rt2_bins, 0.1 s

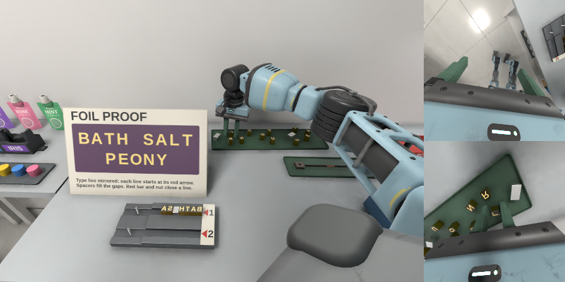R 611 -493 828, 1 1 -100, 86 51 1, 26. L 380 209 1106, -1 0 -100, 0 -100 0, 110. Base. Head -40 38. Camera 203 -56 1250, 60 -51 -61, -64 -76 0

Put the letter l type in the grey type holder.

0 128 128 128 128 128 127 255 128 128 128 128 128 128 0 128 128 128 128 128
